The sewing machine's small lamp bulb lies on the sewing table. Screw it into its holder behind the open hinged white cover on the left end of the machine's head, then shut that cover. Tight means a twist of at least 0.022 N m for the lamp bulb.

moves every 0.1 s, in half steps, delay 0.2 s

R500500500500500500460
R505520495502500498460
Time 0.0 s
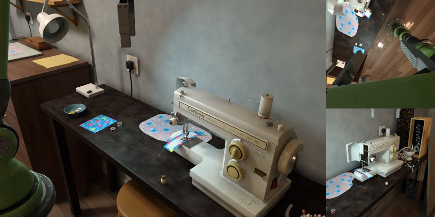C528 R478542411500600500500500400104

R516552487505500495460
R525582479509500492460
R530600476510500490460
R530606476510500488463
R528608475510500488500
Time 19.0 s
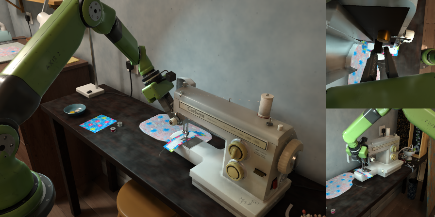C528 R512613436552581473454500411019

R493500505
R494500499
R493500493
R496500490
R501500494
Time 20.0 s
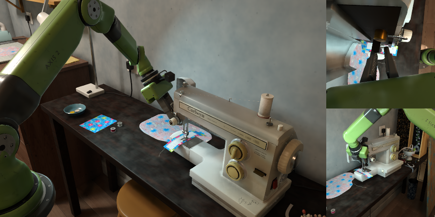C528 R511613435553581474454501411019

R497500507
R495500505
R493502505
R494502499
R493502493
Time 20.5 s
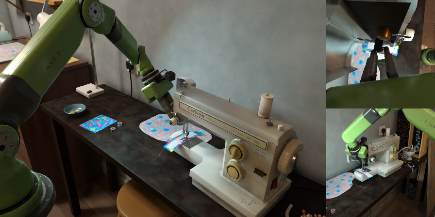C528 R512613436552581473454500411019

R496500490
R501498494
R505498493
R509498492
R510498498
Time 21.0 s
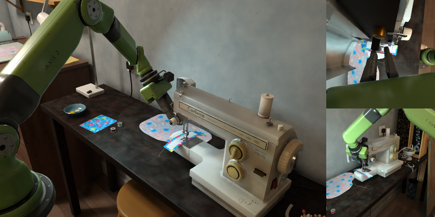C528 R511614435553581474454501411019

R509500505
R503500508
R499500506
R495500505500496500500
R495500505500492500500
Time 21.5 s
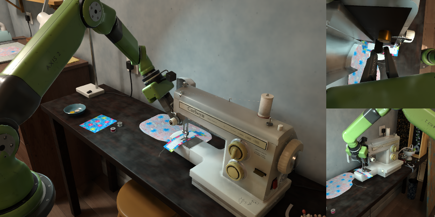C528 R512613436552581473454500411019

R494498503500486500500
R498496498500482500500
R498494498500480500500
R500494498500482500500
R500496500500488500500
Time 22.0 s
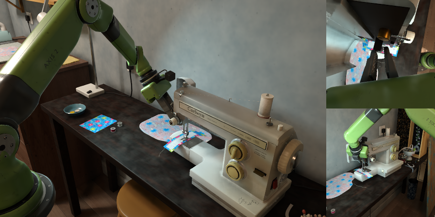C528 R511613436555581478463500407018

hold
hold
hold
R500500500500500500494
hold
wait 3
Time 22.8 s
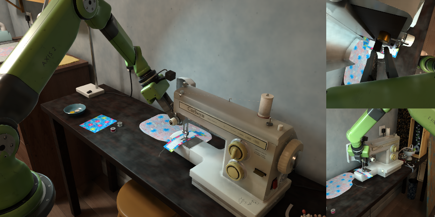C528 R511612436556581482470500405018

hold
R500500500500502500500
R500500500500506500500
R500500500500512500500
R500500498500520500500
R500500498500526500500
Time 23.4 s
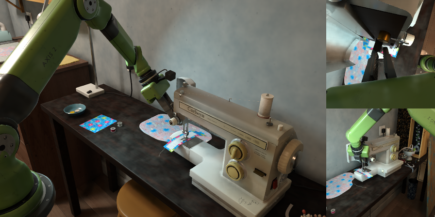C528 R511612436556581481467500405014

R500500498500528500500
R500500498500528500500
R500500498500526500500
R500500498500522500500
hold
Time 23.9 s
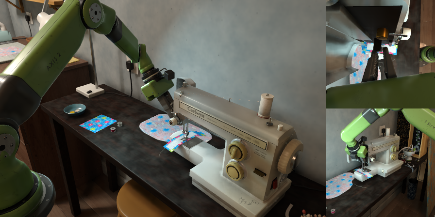C528 R511612436550581468447500415014

hold
hold
R500500500
hold
hold
hold
R500500500500500500508
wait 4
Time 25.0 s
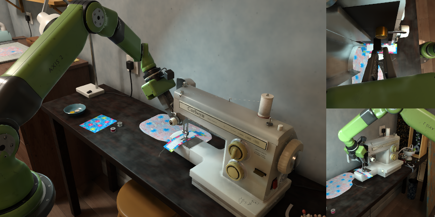C528 R511612436548581465441500419015

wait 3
R500500500500492500497
R500502500500482500500
R500502500500478500500
R498504500500480500500
R498504498500488500500
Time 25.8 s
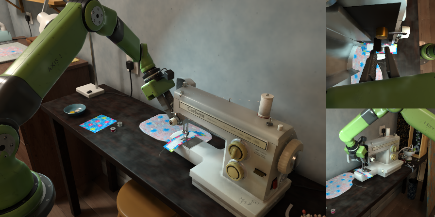C528 R511613436550581468446500416019

R495504495
R499502494
R501502496
R505502495500500500500
R507500495
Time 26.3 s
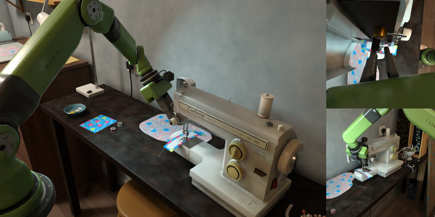C528 R511613435552581473454500411019

R510500498
R509500507
R504500510
R497500507
R495500505500496500500
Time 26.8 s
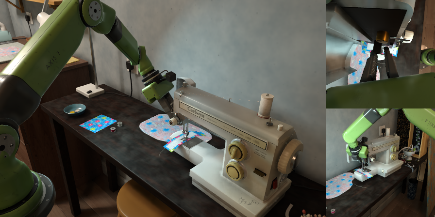C528 R512613436552581473454500411019

R493500505500492500500
R494498501500486500500
R496496499502482500500
R499494496500480500500
R500494498500482500500
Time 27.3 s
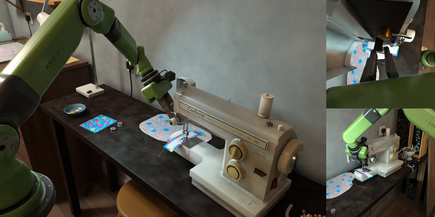C528 R511613436554581475459500409019

R500496500500488500500
hold
hold
hold
R500500500500500500493
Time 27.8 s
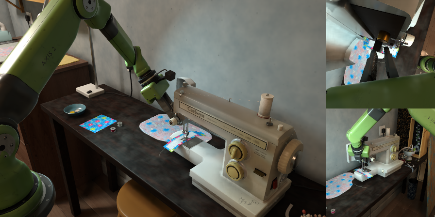C528 R511612436556581483470500405019

hold
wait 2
R500500500500502500500
R500500500500506500500
R500500498500512500500
R500500498500520500500
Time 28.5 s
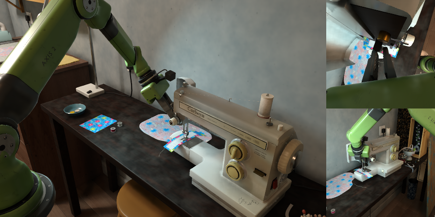C528 R511612436556581482470500405014

R500500498500526500500
R500500498500530500500
R500500498500528500500
R500500498500528500500
R502500498500522500500
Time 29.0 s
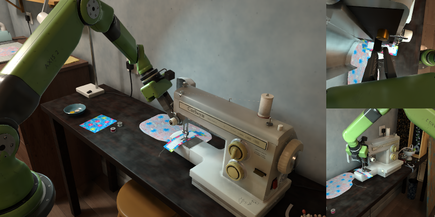C528 R511612436552581473454500411015

R502500498500512500500
hold
hold
R500500500
hold
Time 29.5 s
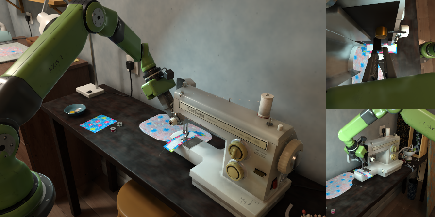C528 R511612436547581465441500419014

hold
hold
R500500500500500500508
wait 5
R495496505503492504500
R490494510505482507500
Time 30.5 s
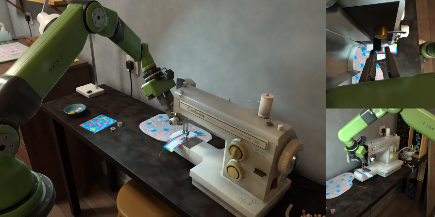C528 R511612436547581465441500419022

R486488515506472509500
R487486517506464511500
R491482518504462510500
R495478517501462508500
R497472519501460508500
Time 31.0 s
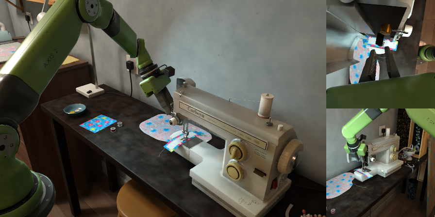C528 R508610439548585479460500409022

R499462518503460508500
R504440522503460504500
R507420527500460500500
R515410530499462496500
R524412530500464490500
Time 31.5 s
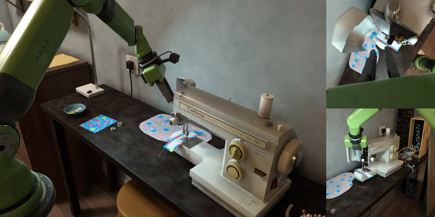C528 R508599444548588497494500400022

R541428538503472479500
R557450547504482475500
R572474553504492477500
R580490551503498483500
R575510546
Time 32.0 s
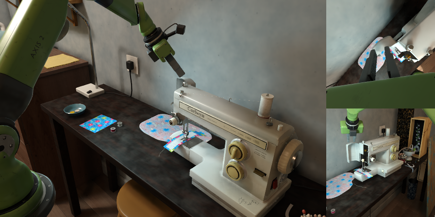C528 R518581454559580511518500402022

R561524536500500500500
R538542522499500506500
R514554510499500508500
R494548501499500506500
R480536499499500506500
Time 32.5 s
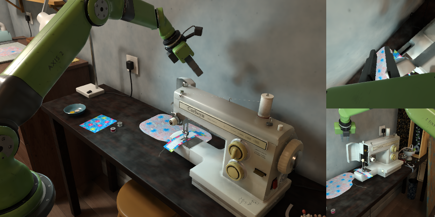C528 R533586463560579511519500402022

R467518500
R462508501
R455502500500498500500
R449500499500492502500
R446500493499482506500
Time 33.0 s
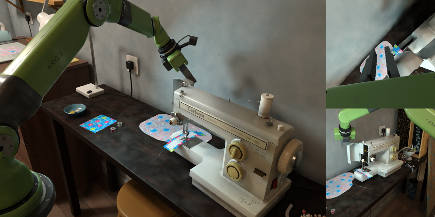C528 R526593463558581511519500402022

R445500489498476511500
R450500480497478509500
R455500473497486507500
R460500466
R465500463
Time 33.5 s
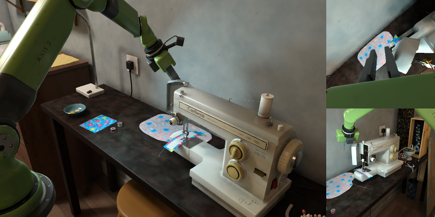C528 R513593460551584518534500406022

R473502462
R479502461
R484500464
R488500468
R491500473
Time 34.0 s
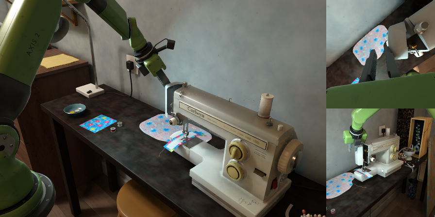C528 R505593451550585519535500406022

R494500479
R497500484
R500500486
R500500490
R499500492
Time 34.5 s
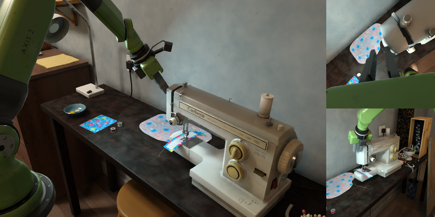C528 R504593445550585518535500406022

R499500496
hold
R500500500500498500500
hold
R500500500500500500500
R497496505502496498514
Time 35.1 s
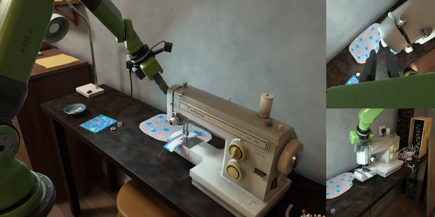C528 R503593443550585519535500406022

R492490512503488495500
R486476523505480491500
R481458530506472489500
R477440534508468488500
R477428534508466488500
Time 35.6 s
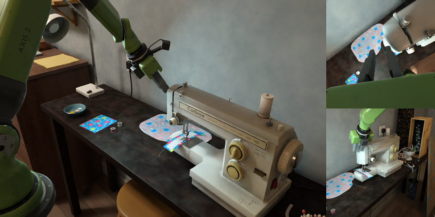C528 R502590446551583524542500409033

R481430530508470488500
R484438525507474491500
R489458516505482493500
R495480509
hold
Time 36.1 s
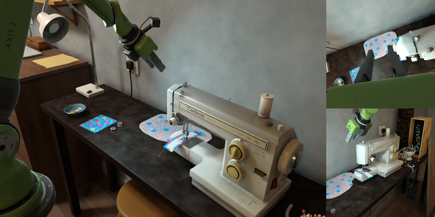C528 R497574453550575543565500424036

hold
hold
hold
hold
hold
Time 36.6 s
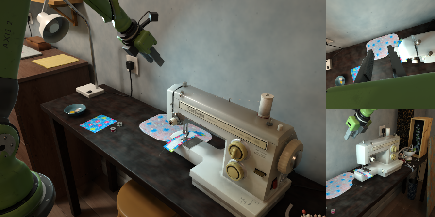C528 R496572455549574545568500426036

hold
hold
hold
hold
hold
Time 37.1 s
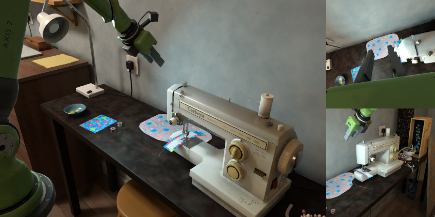C528 R496572455549574545568500426036

done
